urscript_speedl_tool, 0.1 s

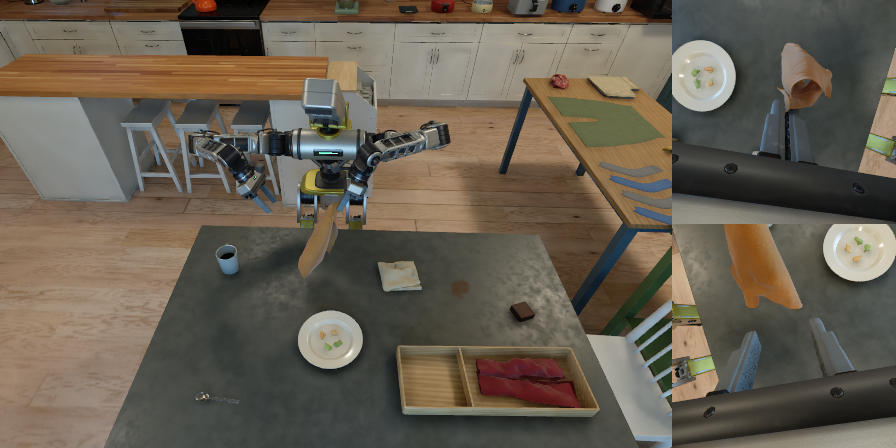R -231 859 1029, 55 82 -16, -21 -6 -98, 50. L 7 851 1005, -43 89 -13, 0 14 99, 2. Base. Camera 1210, -1 68 73, 100 1 0

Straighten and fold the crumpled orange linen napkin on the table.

speedl(in_tool([-0.066, -0.012, 0.070, 0.14, 0.50, -0.01]), a=5) # right
rq_move(138) # right
speedl(in_tool([0.028, 0.010, -0.049, -0.08, -0.35, 0.01]), a=5) # left
rq_move(254) # left
set_base([0.000, 0.000, 0.00])
